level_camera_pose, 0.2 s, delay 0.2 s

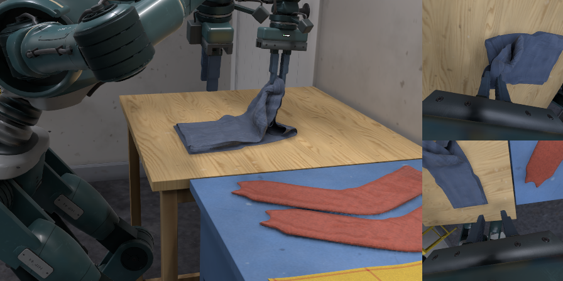R 1 235 994, -5 98 20, 25 21 -95, 36. L 164 294 1253, -5 99 -9, -97 -8 -24, 12. Base. Camera 1212, 1 34 94, 100 -2 0
R500559498495598520525521405036 L541573563495599491403492476012 B500500500

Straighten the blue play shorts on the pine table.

L548579565492599489404490476007
